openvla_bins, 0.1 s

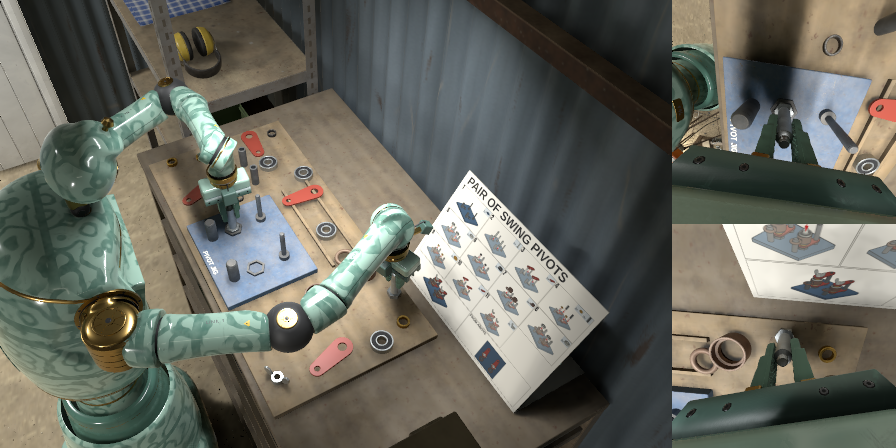R 133 124 1426, 10 58 81, 72 52 -46, 19. L -257 -24 1541, 1 66 75, 92 -30 26, 19. Base. Camera 1233, -1 -66 -75

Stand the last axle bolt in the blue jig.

127 124 124 128 128 128 0 128 128 128 128 128 128 72 128 128 128
